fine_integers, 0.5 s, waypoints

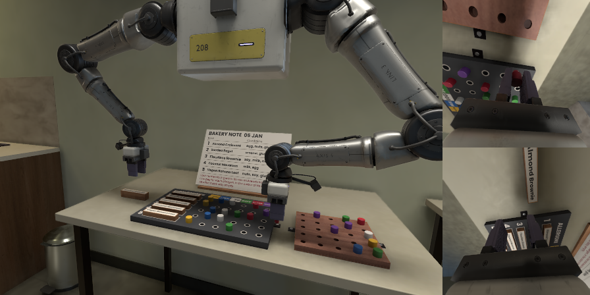R -30 -404 117, 0 0 -100, -100 -4 0, 39. L 31 155 70, 0 1 -100, 100 3 0, 18. Camera 698 223 372, -92 -34 -16, -35 94 2
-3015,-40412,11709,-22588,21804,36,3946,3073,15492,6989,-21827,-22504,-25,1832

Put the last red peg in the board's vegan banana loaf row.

-3021,-40417,11760,-22590,21803,36,3947,5331,6879,5661,-21886,-22565,76,985
